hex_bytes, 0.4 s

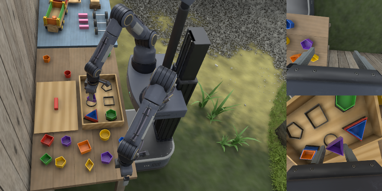R -104 1322 997, 0 100 0, -21 0 -98, 50. L 87 1237 509, 0 100 0, 19 0 -98, 110. Base. Camera 1439, 11 79 61, 99 -14 0

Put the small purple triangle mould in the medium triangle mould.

95FB558C3807806934922801804802800800800000800800800
